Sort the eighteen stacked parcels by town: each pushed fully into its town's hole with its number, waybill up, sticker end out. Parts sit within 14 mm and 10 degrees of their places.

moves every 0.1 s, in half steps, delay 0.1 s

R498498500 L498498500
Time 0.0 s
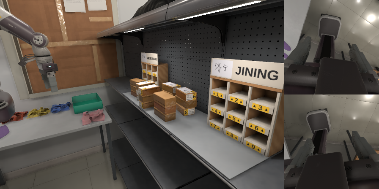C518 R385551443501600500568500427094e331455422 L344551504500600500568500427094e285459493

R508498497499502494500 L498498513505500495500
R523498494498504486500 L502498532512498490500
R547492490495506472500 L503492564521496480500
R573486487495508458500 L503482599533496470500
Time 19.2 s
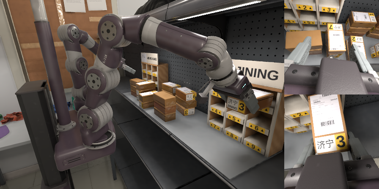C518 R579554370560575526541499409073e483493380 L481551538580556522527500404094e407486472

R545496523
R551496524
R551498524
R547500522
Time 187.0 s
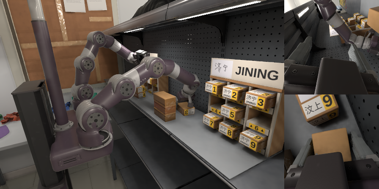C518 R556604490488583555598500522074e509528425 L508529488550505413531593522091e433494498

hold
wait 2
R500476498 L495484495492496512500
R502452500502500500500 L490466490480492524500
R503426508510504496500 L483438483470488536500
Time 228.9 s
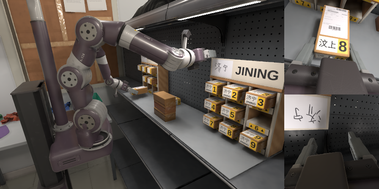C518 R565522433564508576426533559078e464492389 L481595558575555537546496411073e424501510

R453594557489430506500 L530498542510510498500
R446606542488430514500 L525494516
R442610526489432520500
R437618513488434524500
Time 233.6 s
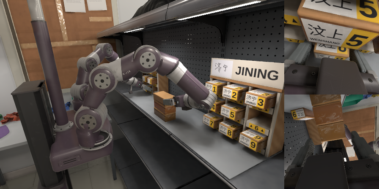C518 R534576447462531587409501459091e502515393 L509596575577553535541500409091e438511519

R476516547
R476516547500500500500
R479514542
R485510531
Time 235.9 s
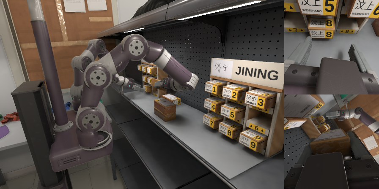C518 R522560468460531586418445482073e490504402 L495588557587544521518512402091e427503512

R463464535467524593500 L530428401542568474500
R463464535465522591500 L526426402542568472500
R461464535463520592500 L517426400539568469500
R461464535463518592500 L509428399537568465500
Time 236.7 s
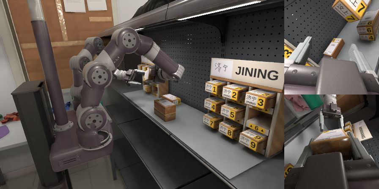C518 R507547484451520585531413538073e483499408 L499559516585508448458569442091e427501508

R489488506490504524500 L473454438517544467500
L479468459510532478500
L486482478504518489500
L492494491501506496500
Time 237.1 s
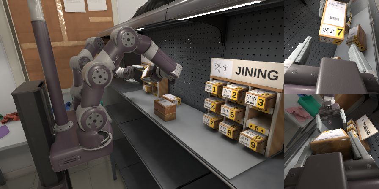C518 R505545485450518585541419541073e483499408 L495552506571500430459581458091e428501508

hold
hold
L511496492500502498500
L522496484498504498500
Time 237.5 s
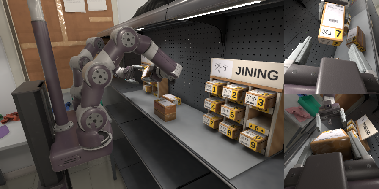C518 R505545485450518585541418541073e483499408 L495552506571499429459581459091e429502508

L530498473
L532498464
L534498462
L530498464
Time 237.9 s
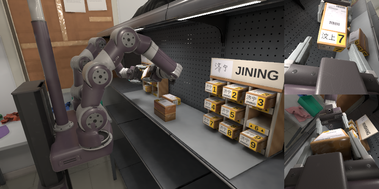C518 R506545485450518585541418541073e483499408 L503552500570499428459581458091e432502506

L522498472
L513498481
L505498491
hold
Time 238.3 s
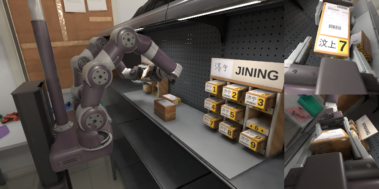C518 R506545485450518585541418541073e483499408 L507552496570499429459581458091e434502504

L498498498
hold
L498498498500500500479
hold
hold
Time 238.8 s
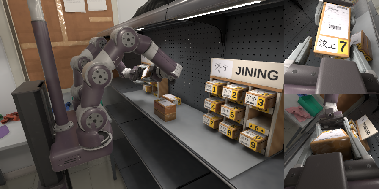C518 R505545485450518585540418541073e483499408 L507552496570499429459581458073e434502504

hold
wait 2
R498498498500500500518
hold
hold
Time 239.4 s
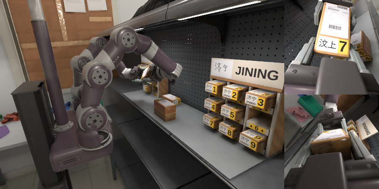C518 R505545485450518585541418541091e483499408 L507552496570499429459581458073e434502504

hold
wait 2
R509496482
R519492466
R525488455
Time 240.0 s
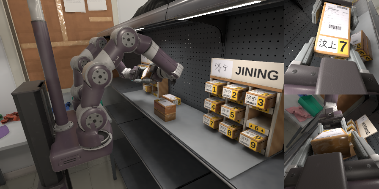C518 R508545482451518585541418541091e483499407 L506552496570499429459581458073e434502504

R528486449 L500498500500498502500
R524488453 L501502518497492507500
R519490460 L505504540494482513500
R510494478 L507500574492466522500
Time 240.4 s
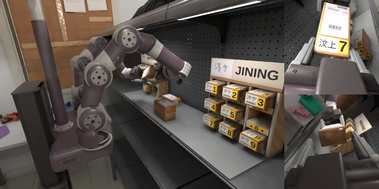C518 R513542472451518585541418541091e485499403 L507553500574501433457578454073e433501504

L506492605488454526500
L496466618490448522500
L486438620493446516500
L477418614493446505500
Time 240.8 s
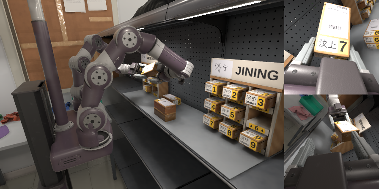C518 R514542471450518585541419541091e486499402 L507546525592511464466567434073e424496501

L469408605494450499500
L459410603491450497500
L447420603487450496500
R498498498 L426454598482450501500
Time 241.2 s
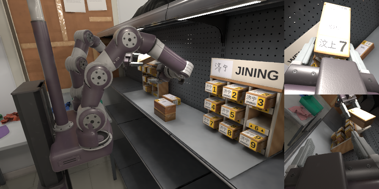C518 R514542471450518585541418541091e486499402 L499529547600509499493562422074e415491493

L404494592479450510500
L397538575476454516500
L403572560471460521500
L413598550469464522500
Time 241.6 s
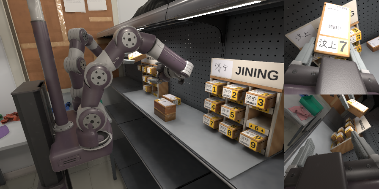C518 R514542471450518585541418541091e486499402 L478535565593523529515547413073e411489489

L428614543467470518500
L444624538464472514500
L460630537462474513500
L482632538461478511500
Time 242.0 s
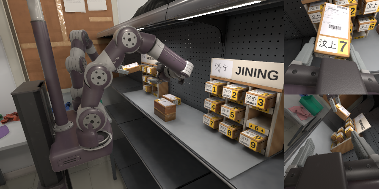C518 R514542471450518585541418541091e486499402 L466561574582542538530525408073e411492499

L503632538461480509500
L522624535465482508500
L536616530471484507500
L541584523480492503500
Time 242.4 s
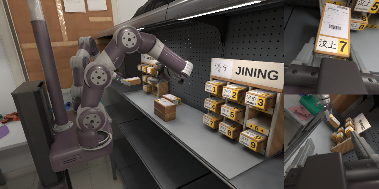C518 R514542471451519585541419541091e486499402 L470589582574557535541503409073e417503518

L537548514492498501500
L523518502498500500500
hold
hold
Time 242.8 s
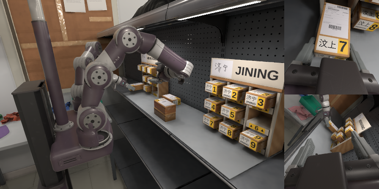C518 R514542471450518585541419541091e486499402 L475595584574559534542499409073e420507523

L499498496
L502498500
L509496503
L515494505502500498500
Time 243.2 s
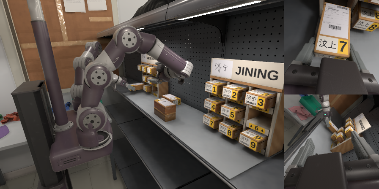C518 R514542471450518585541419541091e486499402 L476595585574559534542499409073e421507523

L524492508
L531494513502500498500
L540496517
L548496520
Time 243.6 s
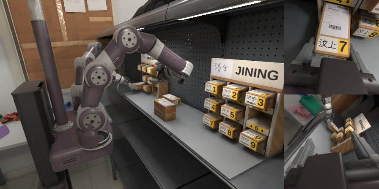C518 R514542471451518585541418541091e486499402 L483595588574558534542499409073e424510525

L552496521
L552496521
L548500520
L539502516
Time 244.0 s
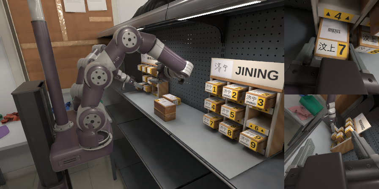C518 R514542471451518585541419541091e486499402 L494595593575558534542499409074e430513528

L526502510
L517502505
hold
hold
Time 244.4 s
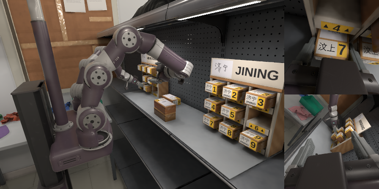C518 R514542471450518585541418541091e486499402 L499595595575557534542499409073e433515530

hold
L500498498500500500500
hold
hold
hold
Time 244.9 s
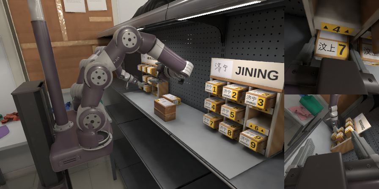C518 R514542471450518585541419541091e486499402 L499595595575557534542499409073e433515530

hold
L497498496500500500510
L497498496500500500505
hold
hold
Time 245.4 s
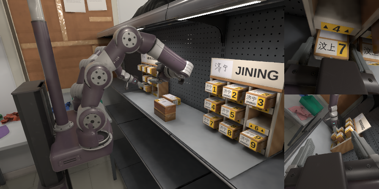C518 R514542471450518585541419541091e486499402 L499595595575557534542499409078e433515529

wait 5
L499496496500500502500
hold
hold
L480498487
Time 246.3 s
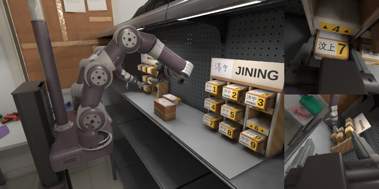C518 R514542471450518585541418541091e486499402 L499595595574558534542500409078e433515529

L457498477
L440498472500498500500
L434498471498496500500
L435502477496494501500
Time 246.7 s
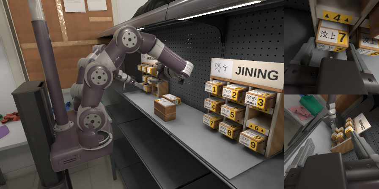C518 R514542471450518585541418541091e486499402 L489595591574558535543500410078e427511526

L445506485494492501500
L468504491
hold
hold
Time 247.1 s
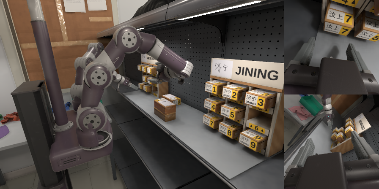C518 R514542471450518585541418541091e486499402 L480596588572559536547497412078e424509525

hold
B500501501
B501509507
B501523518
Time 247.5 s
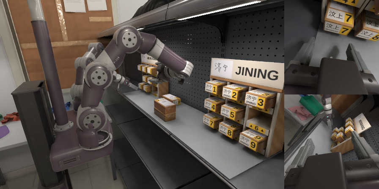C518 R514542472450518585540418541091e485499404 L480596589572559536547497412078e423509526

B502538530
L490506514498500500500 B502548538
B502552540
B502549538
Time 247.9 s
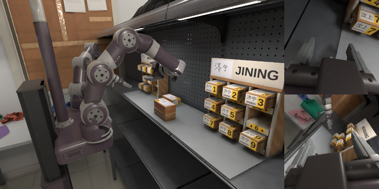C518 R502542497443519580536419545091e480499429 L458596610568560543555497416078e404509544

B502539531
B501524520
hold
hold
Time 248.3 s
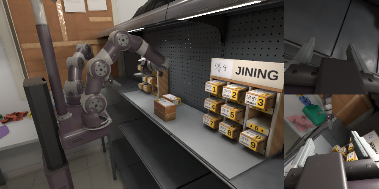C518 R490542518436519575532419548091e475499444 L436597628565559548561497421078e393508553

hold
hold
hold
hold
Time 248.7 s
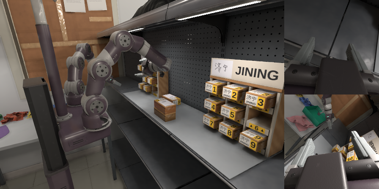C518 R491542516436518575533418548091e475499444 L438596625564559548561498421078e393509554

L498498498
hold
hold
hold
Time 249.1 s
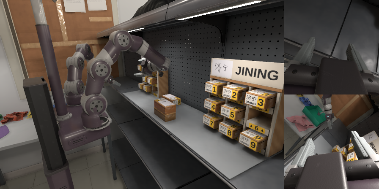C518 R491542517436518575533418548091e475499444 L437596626565559548561497421078e393509554

R515512493490504504500
R536528486479508510500
R565546475467516518500
R587562465455522524500
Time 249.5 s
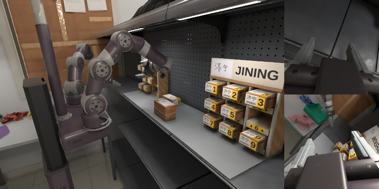C518 R496547515439523575539426555091e480501443 L437596626565559548561497421078e393509554

R602572456448528529500
R606576453446532530500
R608578453448534527500
R607580451450536525500
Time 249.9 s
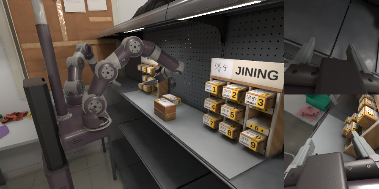C518 R519562506448540575564460566091e493510442 L438596626565559548561497421078e393509554

R608578453453536522500
R608580455456536518500
R604586466461536511500
R592584480467532506500
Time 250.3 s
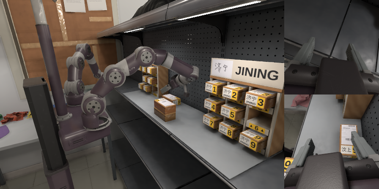C518 R542580497459558571584493554091e505523440 L438596626565559548561497421078e393509554

R563568501478522500500
R535546516
R513520516497504496500
hold
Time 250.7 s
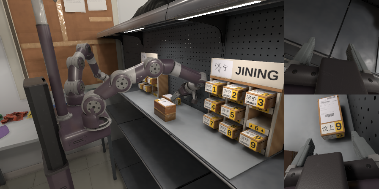C518 R554593497467566567590500543091e510533442 L438596626564559548561497421078e393509554

hold
hold
R493506505
R486514515
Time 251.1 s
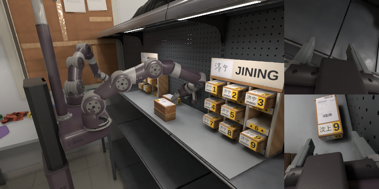C518 R554593498469567567590500543091e510532442 L437596626565559548561497421078e393509554

R482522523
R481528530
R483530529
R484528527
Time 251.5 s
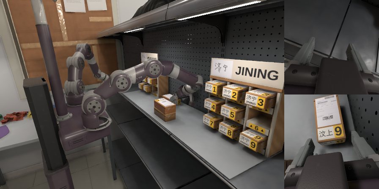C518 R551599504468567567590500543091e509533446 L437596626564559548561497421078e393509554

R487520520
R492512512
R495506505
R498500500500502500500
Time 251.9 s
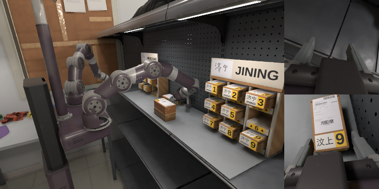C518 R549603508468567567590500543091e509534448 L438596626564559548561497421078e393509554

hold
hold
R497498496500500500479
hold
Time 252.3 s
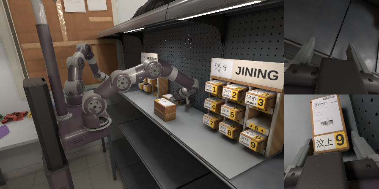C518 R549603508469567567591500542091e508534448 L437596626565559548561497421078e393509554

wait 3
R500498498500500500496
hold
hold
R500476498
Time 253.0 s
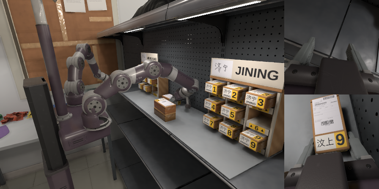C518 R549603508469567567591500542073e508534448 L437596626565559548561497421078e393509554

R498456498
R487448498495504493500
R477452498488512488500
R465466500481522485500
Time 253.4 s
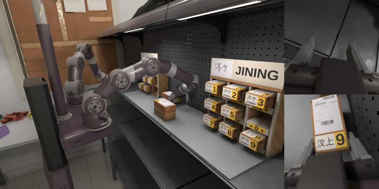C518 R548595508473570566592498539073e503523448 L438596626564559548561497421078e393509554

R456480504479530481500
R451484509483534483500
R448482515489536486500
R442486516494538491500
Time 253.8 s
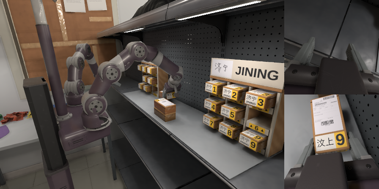C518 R538590510498580560598490517073e485506448 L437596626565559548561497421078e393509554

R436492515497542494500
R431498514499544496500
R429504514502544498500
R432508516502546500500
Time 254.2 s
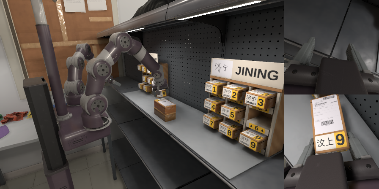C518 R525589514521580556598485486073e469498449 L437596626565559548561497421078e393509554

R434512518504546499500
R431512524506542499500
R431512532506538497500
R437510544508536497500
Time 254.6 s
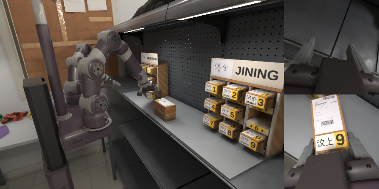C518 R510592520539578548587485453073e457499452 L437596626564559548561497421078e393509554

R444508552511536496500
R460502560515540491500e471526554
R468496562516544489500e473530566
R470496560521546492500e471534566
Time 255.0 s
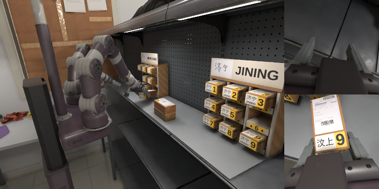C518 R499594532556572540568487428073e450505463 L437596626564559548561497421078e393509554

R471500554522546496500e474536561
R485502541518534501500e486532549
R499504529515520504500e498524533
R504502513509508503500
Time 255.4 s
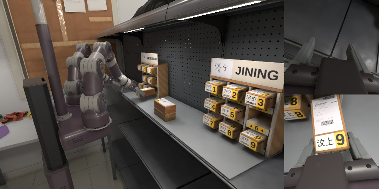C518 R494595543568567531544497410073e447511474 L437596626564559548561497421078e393509554

hold
hold
R499498496
hold
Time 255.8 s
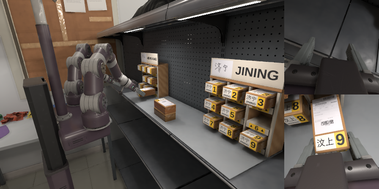C518 R494595544568567531542500409073e447511474 L437596626565559548561497421078e393509554

R500494498502502500500
R500492500504502499500
R507492503
R515496505502500498500
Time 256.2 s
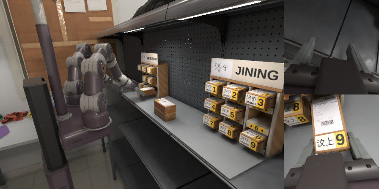C518 R495594545568566531541501409073e447511474 L437596626565559548561497421078e393509554

R524498508
R532498511
R541496513
R547498516
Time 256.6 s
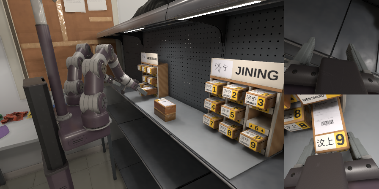C518 R501594548569566531541501409073e451513476 L437596626565559548561497421078e393509554

R552496519
R552496517
R545500516
R537502514
